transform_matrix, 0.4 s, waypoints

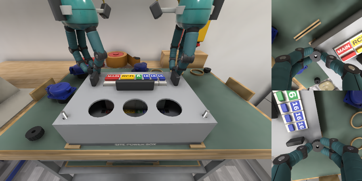R 444 -110 104, 0 0 -100, 99 -14 0, 15, tips 0 -17 145, 12 15 146, -12 15 146. L 443 111 104, 0 0 -100, -61 -80 0, 15, tips 0 16 145, 12 -15 146, -12 -16 146. Base. Head 0 37. Camera 195 0 216, 80 0 -60, 0 -100 0
right matrix: 0.139 0.990 0.002 0.444 0.990 -0.139 0.002 -0.110 0.002 0.002 -1.000 0.104; gripper: 0.015; thumb: 0.000 -0.017 0.145; index: 0.012 0.015 0.146; middle: -0.012 0.015 0.146
left matrix: 0.796 -0.606 -0.003 0.443 -0.606 -0.796 -0.002 0.111 -0.002 0.003 -1.000 0.104; gripper: 0.015; thumb: 0.000 0.016 0.145; index: 0.012 -0.015 0.146; middle: -0.012 -0.016 0.146
base: 0.000 0.000 0.000
head: -0.002 0.648

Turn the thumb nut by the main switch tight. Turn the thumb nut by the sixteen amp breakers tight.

right matrix: 0.104 0.995 0.003 0.444 0.995 -0.104 0.002 -0.110 0.002 0.002 -1.000 0.104; gripper: 0.021; thumb: 0.000 -0.020 0.145; index: 0.012 0.018 0.146; middle: -0.012 0.018 0.147
left matrix: 0.817 -0.576 -0.002 0.444 -0.576 -0.817 -0.001 0.111 -0.001 0.002 -1.000 0.105; gripper: 0.022; thumb: 0.000 0.019 0.145; index: 0.012 -0.018 0.146; middle: -0.012 -0.020 0.146
head: -0.002 0.646
